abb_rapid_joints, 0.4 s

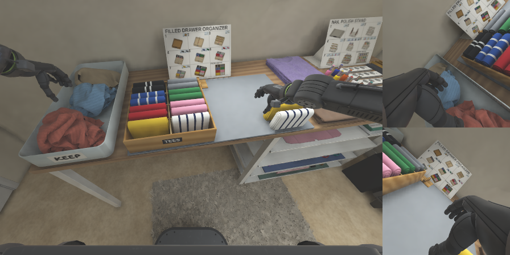R joints 114 67 -123 113 55 -38 54, 566 -277 167, 22 5 -97, 96 19 22, 63, tips 13 1 104, 18 77 105, 3 77 105, -10 77 102, -23 79 90. L joints 117 80 -103 101 84 -68 22, 519 421 261, 0 0 -100, -100 0 0, 63, tips 13 -1 104, 17 -77 105, 3 -77 105, -11 -77 102, -22 -76 91. Torso joints 676. Base. Head 0 50. Camera 130 0 546, 64 0 -77, 0 -100 0
T_ROB_R: MoveAbsJ [114.3,67.4,-123.5,112.5,54.9,-37.6,54.3], vmax, fine, tool0;
T_ROB_R: g_MoveTo 63.1;
T_ROB_R: Set_thumb [12.5,1.1,104.5];
T_ROB_R: Set_index [18.0,76.9,105.2];
T_ROB_R: Set_middle [3.2,76.7,105.4];
T_ROB_R: Set_ring [-10.0,77.1,101.7];
T_ROB_R: Set_little [-23.2,78.9,90.3];
T_ROB_L: MoveAbsJ [117.3,80.3,-103.1,101.0,83.5,-67.9,22.1], vmax, fine, tool0;
T_ROB_L: g_MoveTo 63.4;
T_ROB_L: Set_thumb [13.0,-1.1,104.4];
T_ROB_L: Set_index [17.3,-77.3,105.2];
T_ROB_L: Set_middle [3.2,-77.0,105.4];
T_ROB_L: Set_ring [-10.8,-77.4,102.2];
T_ROB_L: Set_little [-22.1,-76.1,91.2];
Set_torso [675.7];
Set_base [0.0,0.0,0.0];
Set_head [0.0,50.4];

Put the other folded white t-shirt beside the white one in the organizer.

T_ROB_R: MoveAbsJ [115.8,75.5,-124.5,99.7,77.7,-32.0,22.2], vmax, fine, tool0;
T_ROB_R: g_MoveTo 63.0;
T_ROB_R: Set_thumb [12.6,0.7,104.5];
T_ROB_R: Set_index [17.9,77.1,105.1];
T_ROB_R: Set_middle [3.2,76.8,105.4];
T_ROB_R: Set_ring [-10.0,76.3,102.1];
T_ROB_R: Set_little [-23.3,79.0,90.4];
T_ROB_L: MoveAbsJ [117.3,80.2,-103.1,101.0,83.5,-67.9,22.2], vmax, fine, tool0;
T_ROB_L: Set_thumb [13.0,-1.2,104.4];
T_ROB_L: Set_middle [3.2,-76.8,105.4];
T_ROB_L: Set_ring [-10.7,-77.5,102.2];
T_ROB_L: Set_little [-22.8,-79.0,90.0];
Set_base [0.2,-0.1,0.0];
